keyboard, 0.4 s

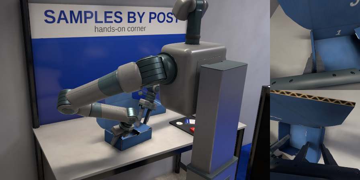R 57 721 1524, -30 92 -27, 68 40 61, 51. L -104 763 1364, -37 85 39, 73 1 68, 9. Base. Camera 1589, 1 30 95, 100 -3 0

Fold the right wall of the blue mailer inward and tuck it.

R> d3 f26 w3 i3 l3 x15 L> x2
